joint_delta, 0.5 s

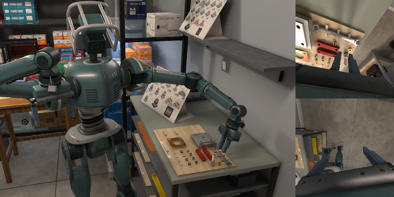R joints 137 62 -103 108 -60 110 -131, 360 -298 418, 0 0 -100, 0 -100 0, 110. L joints 79 58 -95 57 110 -81 70, 499 451 87, -8 -29 -95, 97 -25 -1, 22. Torso joints 482. Base. Camera 1198 -514 842, -75 54 -40, 58 82 1

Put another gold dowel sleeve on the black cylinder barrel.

R500500500500500500500500 L470450477454544566531500
